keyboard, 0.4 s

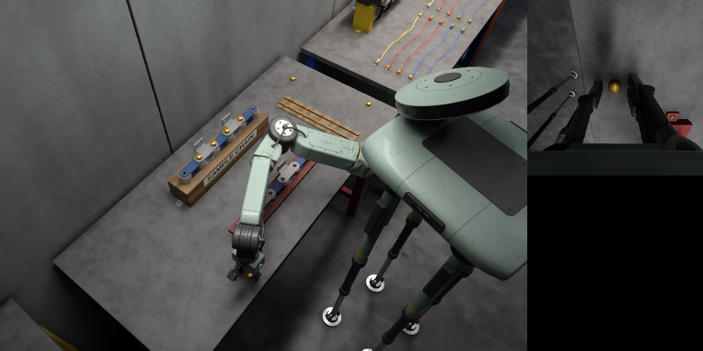R -47 1237 504, 0 100 1, -80 0 61, 40. Base. Camera 1259, 0 81 58, 100 0 0

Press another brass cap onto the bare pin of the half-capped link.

> x40
